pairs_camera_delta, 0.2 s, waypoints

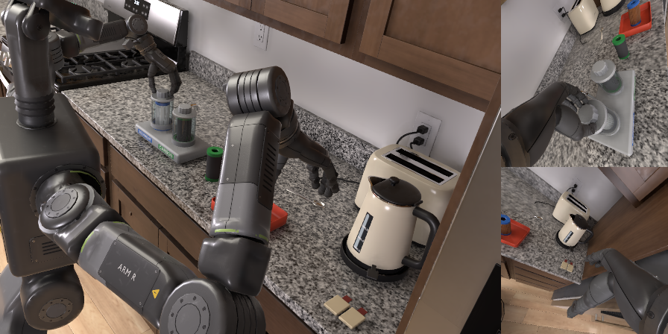R 71 42 791, -11 86 50, 85 -18 49, 96, tips 15 -12 123, 21 106 124, 4 106 125, -13 107 122, -28 104 102. L -298 -260 1570, -11 85 51, -98 -18 7, 43, tips 17 -18 125, 22 -76 126, 3 -76 125, -13 -71 122, -28 -73 110. Base. Camera 1702, 11 -85 -51

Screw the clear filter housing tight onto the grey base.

R: position x=+0 y=+0 z=+0 rotation rx=+0.1 ry=+0.0 rz=+0.0 | L: position x=+0 y=-1 z=-1 rotation rx=+2.3 ry=-17.5 rz=-10.4 grip=+10 thumb thumb_x=-2 thumb_y=+6 thumb_z=+0 index index_x=-1 index_y=-4 index_z=+0 middle middle_x=+1 middle_y=-4 middle_z=+0 ring ring_x=+0 ring_y=-10 ring_z=+0 little little_x=+0 little_y=-9 little_z=+0 | base forward=+0 left=+0 turn_left=+0.0
